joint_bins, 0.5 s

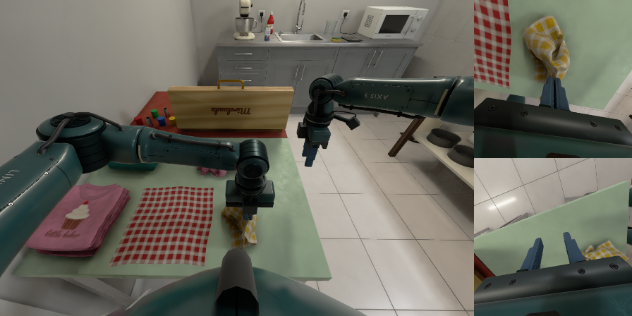R joints 101 35 -112 79 -76 81 -43, 526 -218 963, -9 -2 -100, -99 12 8, 39. L joints 84 10 -100 100 83 -80 89, 372 -30 894, -1 0 -100, -2 -100 0, 2. Torso joints 416. Base. Head 0 43. Camera 112 0 1349, 73 0 -68, 0 -100 0

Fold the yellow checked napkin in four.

128 128 128 128 128 128 128 91 114 94 120 90 120 128 129 0 128 128 128 128 128 128
